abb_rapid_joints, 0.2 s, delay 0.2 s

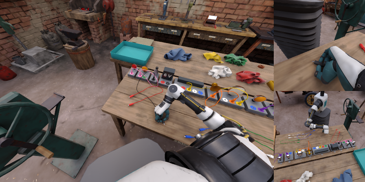R joints -5 53 115 101 -102 -47, 232 -294 796, -53 4 -85, 7 100 0, 3, tips 18 33 106, 18 58 107, 6 44 71, -10 40 63, -21 39 57. Torso joints 297. Base. Camera 98 -36 1390, 57 -27 -77, -39 -92 3
MoveAbsJ [-4.7,53.4,115.1,100.5,-102.4,-46.6], vmax, fine, tool0;
g_MoveTo 2.6;
Set_thumb [17.9,33.3,105.9];
Set_index [18.4,58.2,107.4];
Set_middle [6.4,43.5,70.5];
Set_ring [-9.8,40.0,62.6];
Set_little [-21.1,39.2,56.6];
Set_torso [296.6];
Set_base [0.0,0.0,0.0];

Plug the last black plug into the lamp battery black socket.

MoveAbsJ [-4.6,55.7,116.6,101.2,-100.9,-44.4], vmax, fine, tool0;
g_MoveTo 0.0;
Set_thumb [19.0,43.3,101.2];
Set_index [20.4,48.2,102.7];
Set_middle [6.4,43.6,66.3];
Set_ring [-9.8,41.0,59.6];
Set_little [-21.3,40.3,53.7];
Set_base [0.2,0.1,0.0];
